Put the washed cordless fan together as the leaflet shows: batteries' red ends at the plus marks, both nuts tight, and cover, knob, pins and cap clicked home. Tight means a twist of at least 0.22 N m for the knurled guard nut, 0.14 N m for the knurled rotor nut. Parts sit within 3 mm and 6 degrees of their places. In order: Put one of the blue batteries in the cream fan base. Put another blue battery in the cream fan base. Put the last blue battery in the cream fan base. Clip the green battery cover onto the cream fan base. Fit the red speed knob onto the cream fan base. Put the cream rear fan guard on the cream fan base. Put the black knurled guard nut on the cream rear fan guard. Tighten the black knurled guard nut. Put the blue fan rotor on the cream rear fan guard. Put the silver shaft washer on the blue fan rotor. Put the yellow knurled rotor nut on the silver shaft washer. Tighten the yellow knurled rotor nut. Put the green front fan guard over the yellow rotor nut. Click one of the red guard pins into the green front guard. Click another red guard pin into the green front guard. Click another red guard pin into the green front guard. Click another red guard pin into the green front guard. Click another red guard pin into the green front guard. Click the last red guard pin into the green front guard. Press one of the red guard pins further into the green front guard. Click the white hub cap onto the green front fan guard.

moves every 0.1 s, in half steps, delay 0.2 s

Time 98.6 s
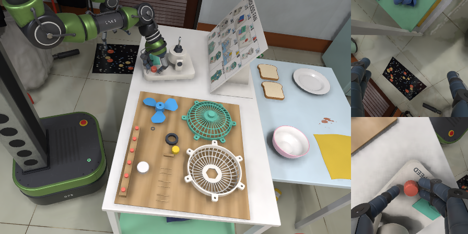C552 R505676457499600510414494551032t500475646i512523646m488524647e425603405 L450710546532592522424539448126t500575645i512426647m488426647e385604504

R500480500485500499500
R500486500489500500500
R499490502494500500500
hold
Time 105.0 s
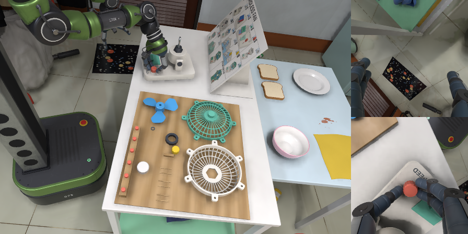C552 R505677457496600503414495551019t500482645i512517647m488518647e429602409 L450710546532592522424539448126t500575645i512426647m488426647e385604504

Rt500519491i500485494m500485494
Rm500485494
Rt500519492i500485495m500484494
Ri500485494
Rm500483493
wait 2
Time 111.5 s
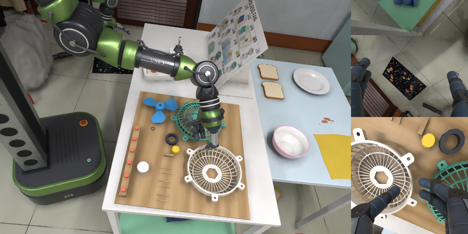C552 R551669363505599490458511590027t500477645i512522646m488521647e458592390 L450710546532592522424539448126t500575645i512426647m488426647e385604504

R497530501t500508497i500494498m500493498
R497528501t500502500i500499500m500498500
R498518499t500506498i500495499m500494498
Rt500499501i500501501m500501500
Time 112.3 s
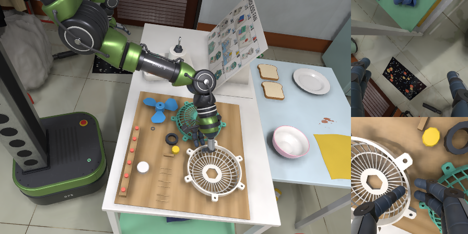C552 R551677363506599489458512590017t500483645i512517646m488516646e460591390 L450710546532592522424539448126t500575645i512426647m488426647e385604504

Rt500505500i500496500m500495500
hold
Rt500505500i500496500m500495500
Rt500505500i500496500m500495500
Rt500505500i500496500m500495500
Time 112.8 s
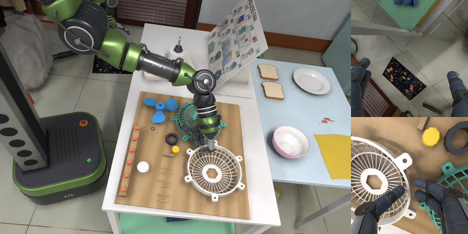C552 R551677363506599489458512590012t500485645i512515646m488514647e460591390 L450710546532592522424539448126t500575645i512426647m488426647e385604504

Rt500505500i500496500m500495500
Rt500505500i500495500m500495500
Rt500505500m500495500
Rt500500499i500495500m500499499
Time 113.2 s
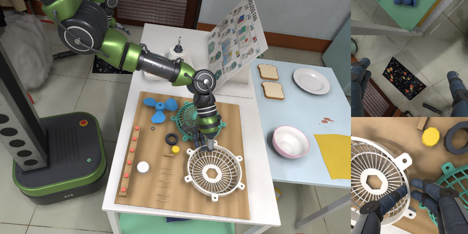C552 R551677363506599489458512590002t500491646i512510646m488509647e460591390 L450710546532592522424539448126t500575645i512426647m488426647e385604504

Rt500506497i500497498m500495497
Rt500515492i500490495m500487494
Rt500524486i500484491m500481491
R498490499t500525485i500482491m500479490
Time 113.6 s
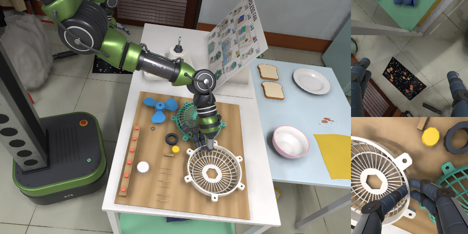C552 R551677363506599489458512590000t500492645i512508646m488507647e460591390 L450710546532592522424539448126t500575645i512426647m488426647e385604504

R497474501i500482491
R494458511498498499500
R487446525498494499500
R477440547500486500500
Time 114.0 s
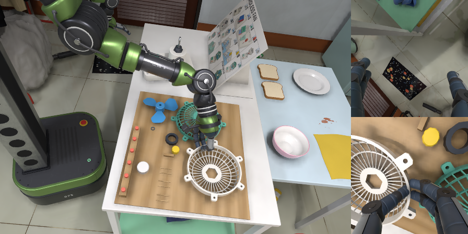C552 R551675363506599489458512590000t500493645i512507646m488507646e459592391 L450710546532592522424539448126t500575645i512426647m488426647e385604504

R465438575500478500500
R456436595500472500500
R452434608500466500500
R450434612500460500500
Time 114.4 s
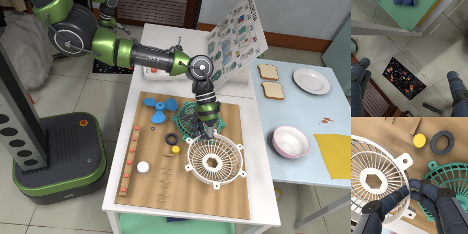C552 R547665372507599489450513586000t500493645i512507646m488506646e448597394 L450710546532592522424539448126t500575645i512426647m488426647e385604504

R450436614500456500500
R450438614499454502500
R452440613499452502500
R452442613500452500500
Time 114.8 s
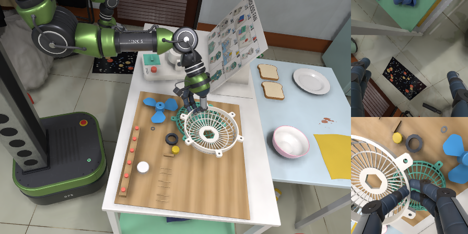C552 R540654391509599491432513572000t500493645i512507646m488506646e435601397 L450710546532592522424539448126t500575645i512426647m488426647e385604504

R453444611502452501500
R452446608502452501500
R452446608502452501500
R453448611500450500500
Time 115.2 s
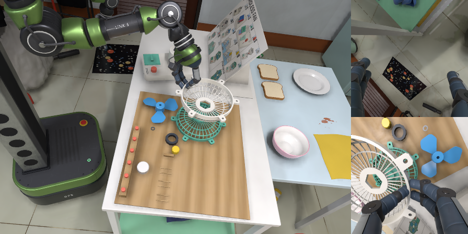C552 R532644410511599493415513550000t500493645i512507646m488506646e427603399 L450710546532592522424539448126t500575645i512426647m488426647e385604504

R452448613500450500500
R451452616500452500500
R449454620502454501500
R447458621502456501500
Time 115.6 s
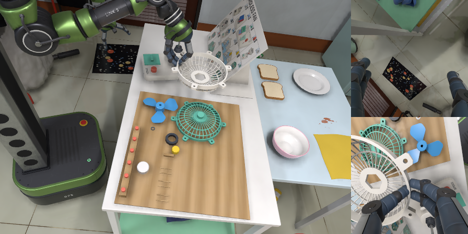C552 R524636430513599496404513523000t500493645i512507646m488506646e424603400 L450710546532592522424539448126t500575645i512426647m488426647e385604504

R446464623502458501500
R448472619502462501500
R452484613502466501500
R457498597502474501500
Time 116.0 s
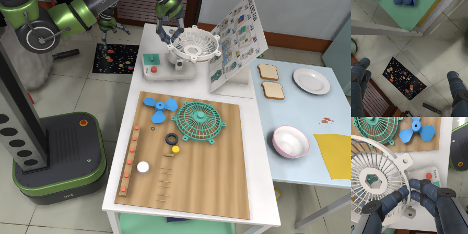C552 R515629451513599500401513498000t500493645i512507646m488506646e424603403 L450710546532592522424538448126t500575645i512426647m488426647e385604504

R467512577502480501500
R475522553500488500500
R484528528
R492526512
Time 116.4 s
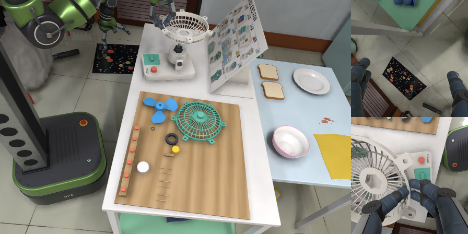C552 R509629467512599502402512483000t500493645i512507646m488506646e425603406 L450710546532592522424538448126t500575645i512426647m488426647e385604504

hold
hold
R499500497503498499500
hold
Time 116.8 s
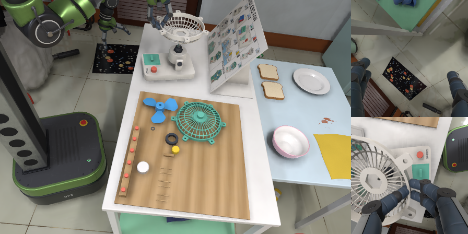C552 R508633470512599502403512481000t500493645i512507646m488506646e425603406 L450710546532592522424539448126t500575645i512426647m488426647e385604504

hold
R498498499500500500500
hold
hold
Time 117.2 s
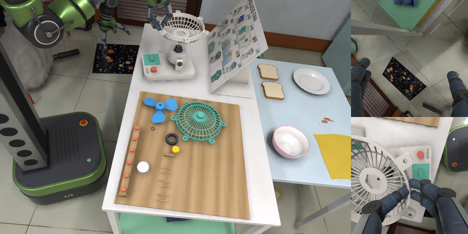C552 R508633470512599503403513481000t500493645i512507646m488506646e424603406 L450710546532592522424538448126t500575645i512426647m488426647e385604504

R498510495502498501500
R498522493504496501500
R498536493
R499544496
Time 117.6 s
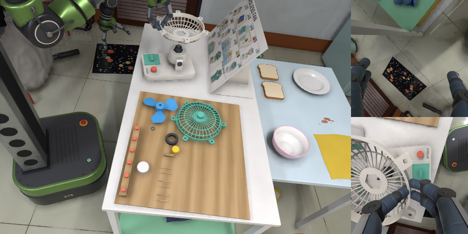C552 R508634470512599503403512480000t500493645i512507646m488506646e424603405 L450710546532592522424538448126t500575645i512426647m488426647e385604504

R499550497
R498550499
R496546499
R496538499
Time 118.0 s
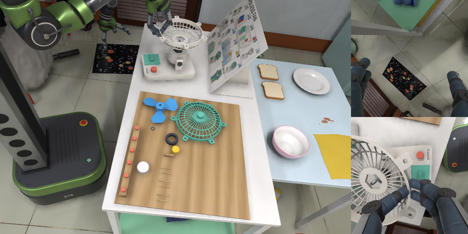C552 R508642469511599504403512479000t500493645i512507646m488506646e423603404 L450710546532592522424539448126t500575645i512426647m488426647e385604504

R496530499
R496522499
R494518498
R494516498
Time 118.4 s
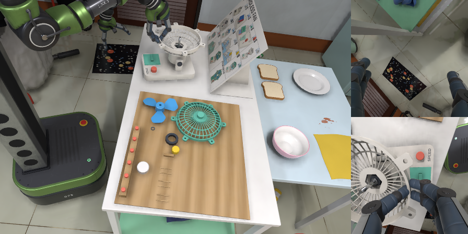C552 R507649469511599504403512479000t500493645i512507646m488506646e422603403 L450710546532592522424538448126t500575645i512426647m488426647e385604504

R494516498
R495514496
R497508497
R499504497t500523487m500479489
